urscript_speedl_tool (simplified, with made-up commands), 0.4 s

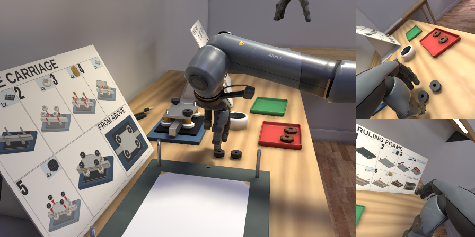R 411 101 1366, 0 100 0, -74 0 68, 96, tips 17 -13 122, 29 106 123, 6 107 125, -18 107 121. L 100 351 821, 0 100 0, -25 0 -97, 40, tips 17 -19 123, 26 -75 124, 6 -75 124, -13 -40 66. Camera 395, 0 34 94, 100 0 0

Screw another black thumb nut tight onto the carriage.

right: speedl(in_tool([0.000, 0.000, 0.000, 0.00, 0.00, 0.00]), a=5)
right: rq_move(0)
right: set_thumb([0.000, 0.000, 0.000])
right: set_index([0.000, 0.000, 0.000])
right: set_middle([0.000, 0.000, 0.000])
right: set_ring([0.000, 0.000, 0.000])
left: speedl(in_tool([0.002, 0.002, 0.052, 0.00, 0.00, 0.00]), a=5)
left: rq_move(196)
left: set_thumb([0.001, -0.016, -0.003])
left: set_index([-0.001, 0.011, -0.001])
left: set_middle([0.000, 0.009, -0.002])
left: set_ring([0.000, 0.000, 0.000])
